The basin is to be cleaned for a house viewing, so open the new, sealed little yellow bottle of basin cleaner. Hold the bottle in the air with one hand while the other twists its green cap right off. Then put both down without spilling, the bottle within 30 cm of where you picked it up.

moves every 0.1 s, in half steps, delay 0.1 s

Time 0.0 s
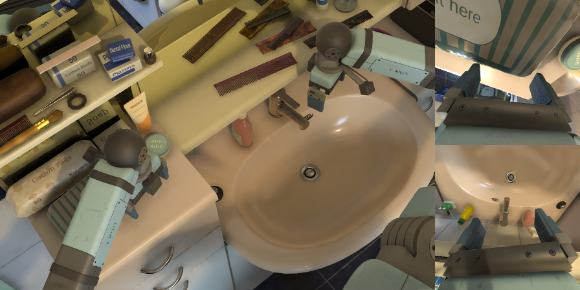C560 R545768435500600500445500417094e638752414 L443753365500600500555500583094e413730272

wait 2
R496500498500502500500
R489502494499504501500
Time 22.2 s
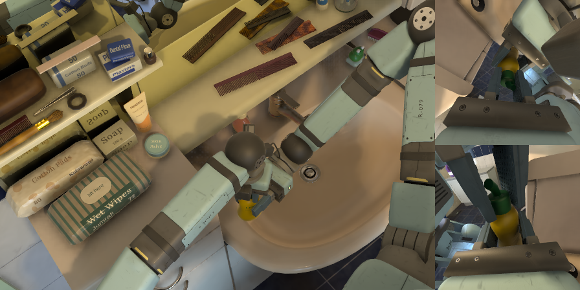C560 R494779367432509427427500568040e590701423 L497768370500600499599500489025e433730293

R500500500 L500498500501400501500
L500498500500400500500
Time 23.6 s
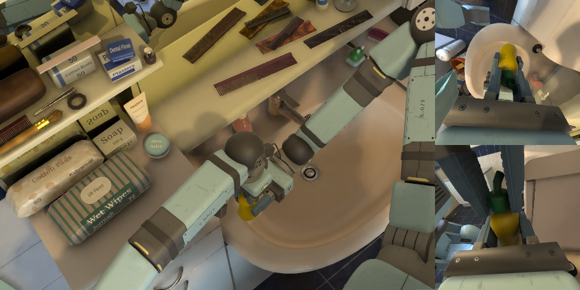C560 R494779367431509429428500570040e591702423 L497767370500600500422500562025e435718291

L500498500500402500500
L500498500500400500500
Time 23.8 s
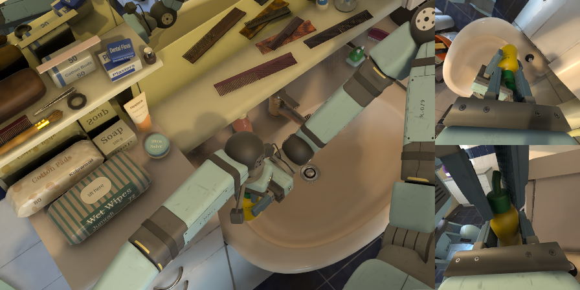C560 R494779367431509429428500570040e591702423 L496767370500600500402500520025e436713290

L500498500500400500500
L500500500500402500500
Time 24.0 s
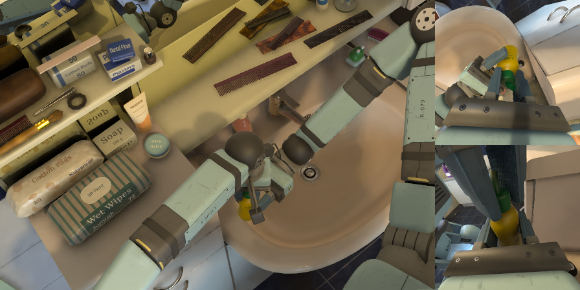C560 R494779367431509429428500570040e591702423 L497767370500600500400500491025e437712290

L500498500500402500500
L500498500500400500500
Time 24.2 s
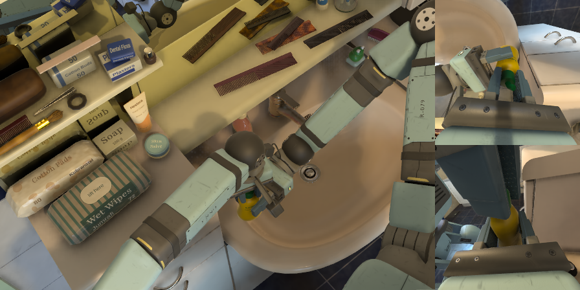C560 R494779367431509429428500570040e591702423 L496767370500600500415500447025e439707289

L500498500500400500500
L500498500500400500500
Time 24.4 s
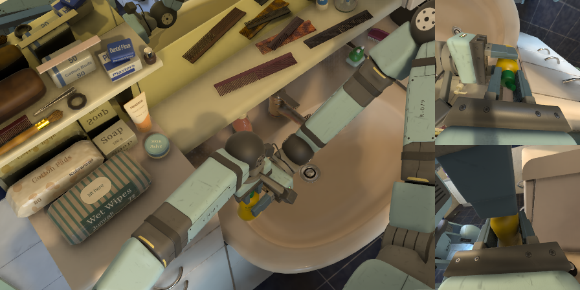C560 R494779367431509429428500570040e591702423 L496767370500600500441500419025e440704289

L500496500500402500500
L500494500500408500500
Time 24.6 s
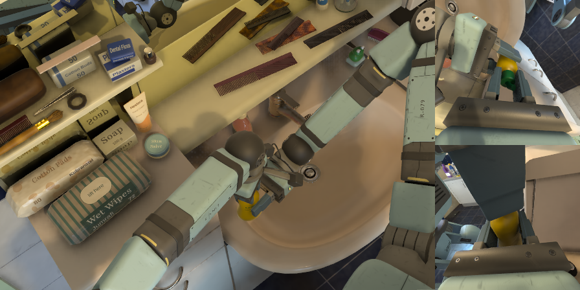C560 R494779367431509429428500570040e591702423 L496767370500600500467500406025e441702288

L500494500500416500500e526462493
R500500500500498500500 L500496500500438500500
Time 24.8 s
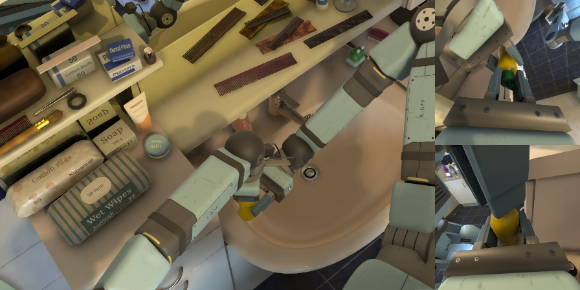C560 R494779367431509429428500570040e591702423 L496766370500600500502500400025e444698288

L500496500500460500500
L500498500500478500500
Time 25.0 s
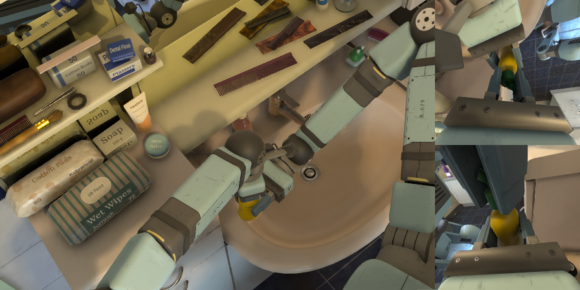C560 R494779367431509428428500569040e591702423 L497766370500600500527500404025e446695287

hold
hold
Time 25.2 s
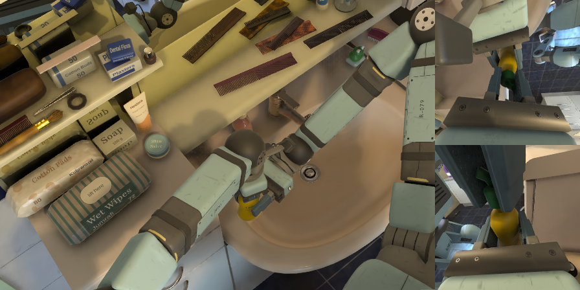C560 R494779367431509428428500569040e590702423 L497766370500600500537500407025e447694287

L500496500
R501500501 L499492499
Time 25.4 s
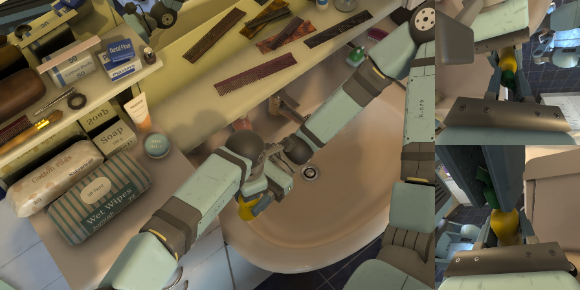C560 R494779367431509428428500569040e590702423 L497766370500600500537500407025e447694287

R507500507500504500500 L499486499
R512502516500508500500 L500480500
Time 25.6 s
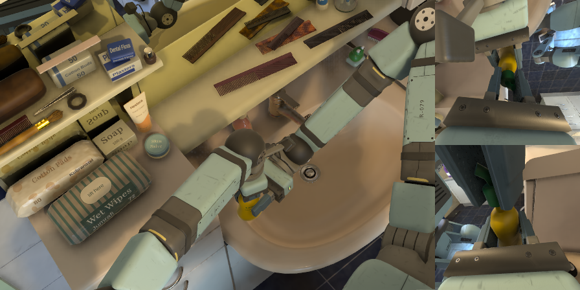C560 R494779368431509428428500569040e592702423 L496765370500600500537500407025e447693286

R524508532500514500500 L500474500
R536510548500522500500 L499472499
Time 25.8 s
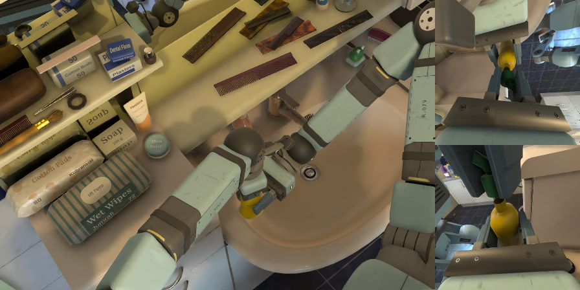C560 R495779369429509430430500571040e594703423 L496763370500600500537500407025e447692286

R549512563500530500500 L494472500
R557514575500534500500e579498471 L486472499
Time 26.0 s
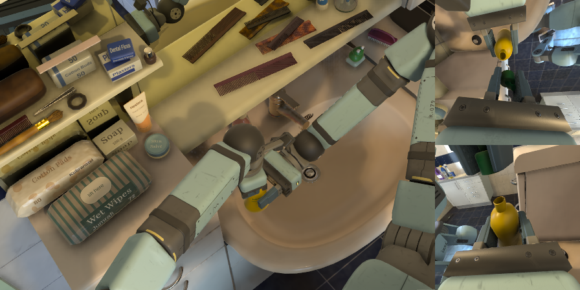C560 R501781376422509439438500579040e607705420 L496759370500600500537500407025e447691285

R560516581500536500500e560484467 L477472499
R560518584500538500500e545476467 L469472499
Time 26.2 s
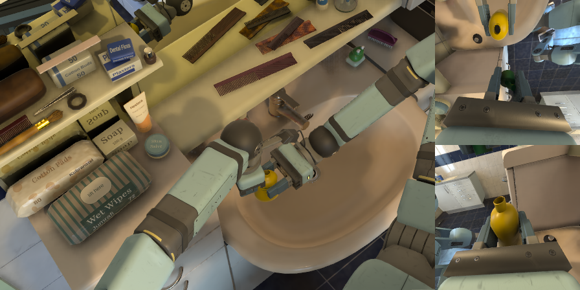C560 R507783385414509450449500586040e614703417 L494756370500600500537500407025e446690283

R561518582500538500500 L463472498
R563516584500538500500 L460472498
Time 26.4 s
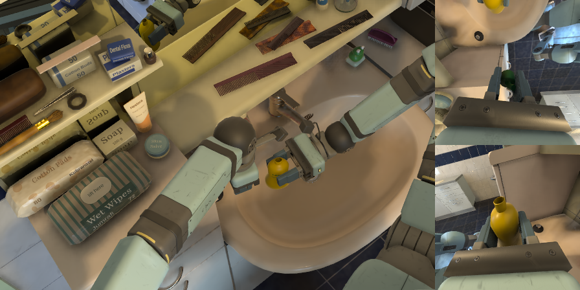C560 R514785394408509463462500593040e618700413 L490753369500600500537500407025e444689281

R564516585500538500500 L459478497
R564516585500538500500e515482481 L453486496
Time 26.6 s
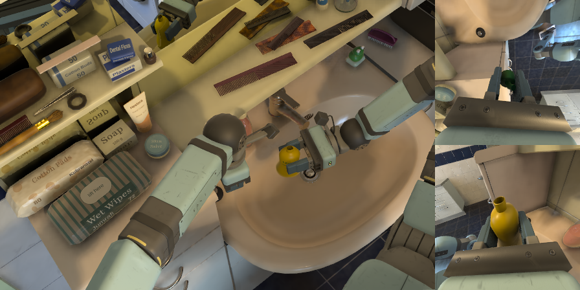C560 R521786403403509476476500597040e621698411 L486750369500600500537500407025e442689279

R564516585500538500500e511486485 L452496498
R564516585500538500500e510492488 L452500498
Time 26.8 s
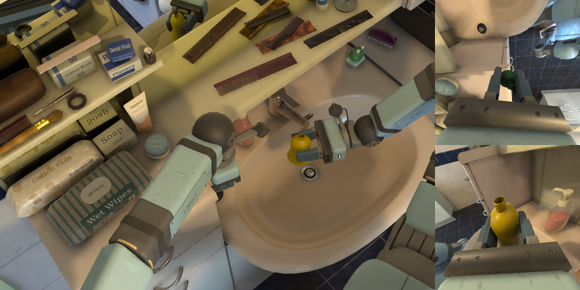C560 R528788412401509490490501599040e622696409 L481748369500600500537500407025e440689278

R565516587500538500500e513496491 L452502498
R568516587501538499500e512502492 L452502498
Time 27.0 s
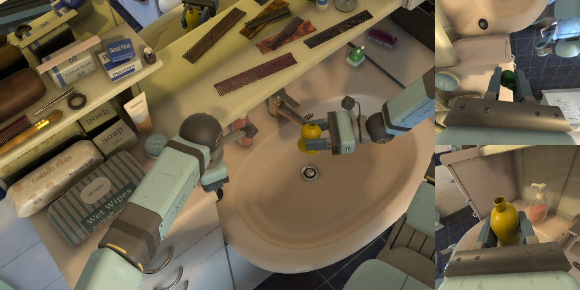C560 R534790419400509501501501600040e623696408 L477749369500600500536500407025e439689277

R567518585501538499500e512504495 L452502498
R567516585500538500500e510506496 L453504496
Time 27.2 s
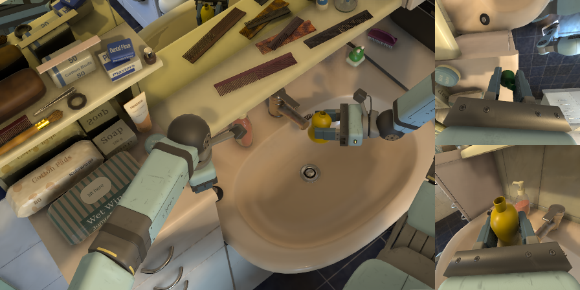C560 R543792431402509518518500598040e625696407 L470749368500600500537500407025e435690275

R568516587500538500500e510510499 L459508497
R567516585500538500500e511514501 L468514497
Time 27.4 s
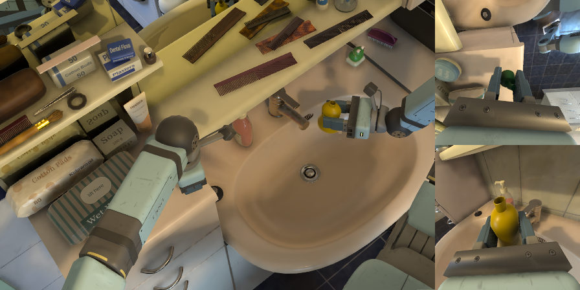C560 R550794441406509532532501595040e626697407 L465749368500600500537500407025e433691273

R558518588501540501500e513520505 L480522499
R548522589501540501500 L492526500
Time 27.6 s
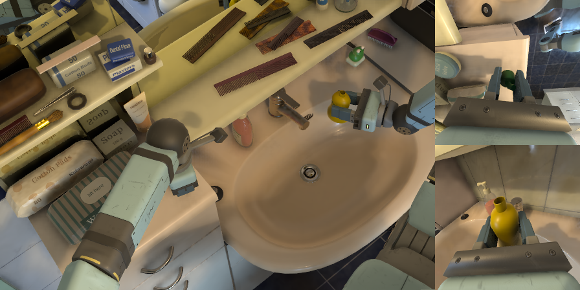C560 R556796448409509541542501591040e627698407 L462751368500600500537500407025e432692273

R534524591500538500500 L497526500
R521528594499538499500 L500524500
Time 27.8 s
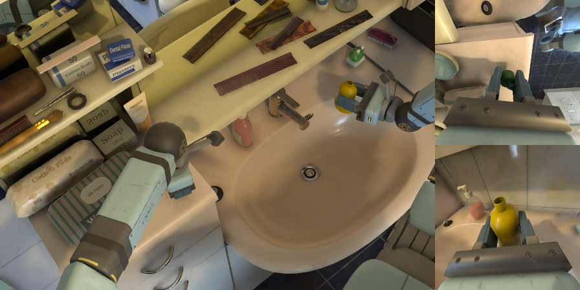C560 R562799460418508557558500582040e629703409 L461754368500600500537500407025e431694273

R507530597501540499500 L500520500
R494532597501540499500 L499514501
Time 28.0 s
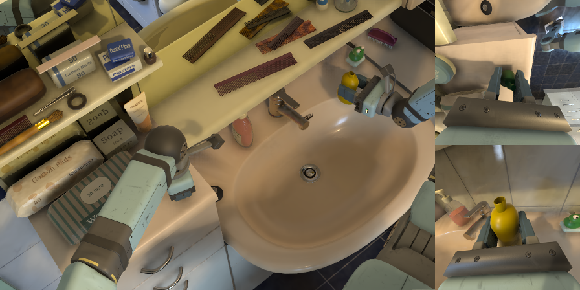C560 R563802470427509568569500573040e631710411 L461757368500600500537500407025e431695274

R482536600500538500500 L499510501
R475538598500536500500 L500510500
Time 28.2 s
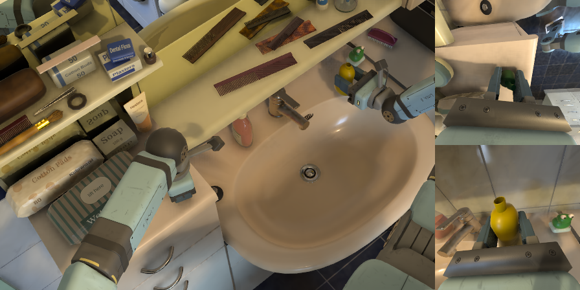C560 R563805478436509576576500565040e631714412 L461758368500600500537500407025e430695274

R476538589500534500500 L501508499
R479536575500530500500 L500506500
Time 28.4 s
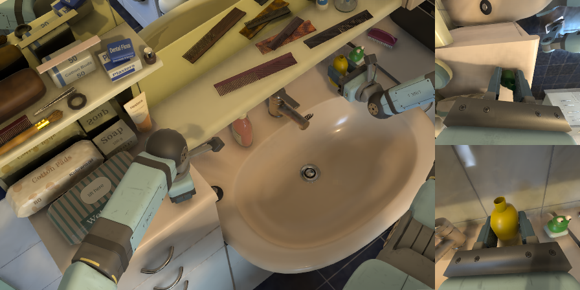C560 R560809489446508584584500554040e632724415 L461759368500600500537500407025e430695274

R485538549500518500500
R492540524
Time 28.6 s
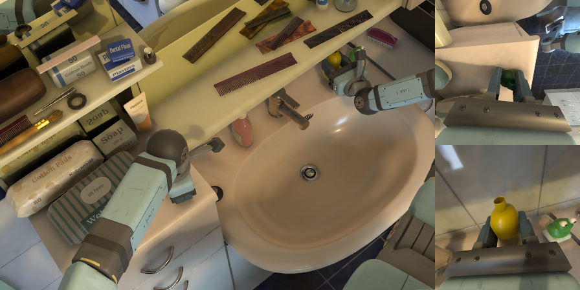C560 R557815499458508590590500543040e632739418 L461759368500600500537500407025e430695274

R497530511500502500500
R498520504
